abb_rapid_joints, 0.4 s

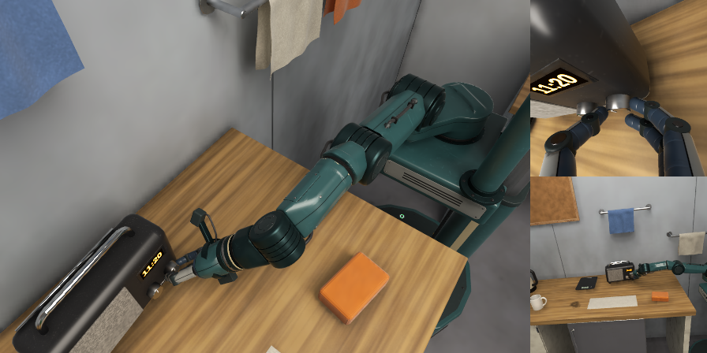R joints -56 -31 72 24 131 -57 20, 317 682 59, 66 44 -61, 11 -86 -50, 19, tips 0 -18 123, 10 18 124, -10 13 122. Torso joints 634. Camera 9 811 714, 38 -48 -79, -80 -60 -1
MoveAbsJ [-55.5,-31.0,72.0,24.4,131.2,-57.1,20.1], vmax, fine, tool0;
g_MoveTo 19.0;
Set_thumb [0.0,-18.2,122.8];
Set_index [9.7,17.6,123.8];
Set_middle [-9.7,12.8,122.4];
Set_torso [633.6];

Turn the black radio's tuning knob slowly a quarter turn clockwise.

MoveAbsJ [-52.1,-35.0,72.2,24.8,130.5,-56.0,22.5], vmax, fine, tool0;
g_MoveTo 0.0;
Set_thumb [0.0,1.8,113.9];
Set_index [9.7,1.3,116.9];
Set_middle [-9.7,2.4,117.7];
